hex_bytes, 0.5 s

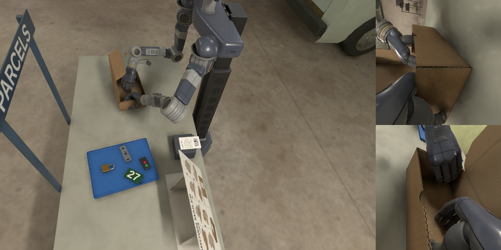R -210 1100 1062, 0 100 -1, -24 -1 -97, 38, tips 16 23 123, 21 76 126, 4 76 125, -13 77 122, -27 79 109. L -197 1089 899, -65 73 -19, 33 4 -94, 14, tips 13 -31 123, 21 -60 123, 4 -60 124, -13 -62 121, -28 -64 109. Base. Camera 1117, 12 80 58, 99 -15 0

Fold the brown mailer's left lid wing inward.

80480C8008008008009078008008008008008008008008008008008008008008007187E360D7ED9FD7DB6D680E9048108007058197FF6FE80E7FF71681080370B7FE7FF801803
